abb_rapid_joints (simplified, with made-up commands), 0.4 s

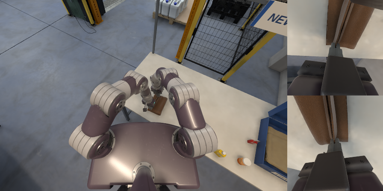R joints -13 76 28 47 -17 39 -127, 489 -134 845, -10 -21 -97, 42 88 -24, 4. L joints -32 59 47 59 46 19 -38, 367 -61 852, -10 -21 -97, -43 -87 24, 4. Torso joints 893. Base. Head 0 62. Camera 8 -1 1749, 47 0 -88, 0 -100 0
T_ROB_R: MoveAbsJ [-12.9,75.9,28.0,47.2,-17.1,38.8,-127.2], v10, fine, tool0;
T_ROB_R: g_MoveTo 3.8;
T_ROB_L: MoveAbsJ [-31.7,58.8,46.8,59.1,45.8,18.9,-38.2], v10, fine, tool0;
T_ROB_L: g_MoveTo 3.6;
Set_torso [892.8];
Set_base [0.0,0.0,0.0];
Set_head [-0.1,62.1];

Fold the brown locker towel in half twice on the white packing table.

T_ROB_R: MoveAbsJ [-13.6,78.6,26.4,44.9,-17.0,40.2,-126.8], v30, fine, tool0;
T_ROB_R: g_MoveTo 0.0;
T_ROB_L: MoveAbsJ [-30.7,61.0,47.3,56.3,46.7,19.6,-40.5], v40, fine, tool0;
T_ROB_L: g_MoveTo 2.2;
Set_base [0.1,0.2,0.0];
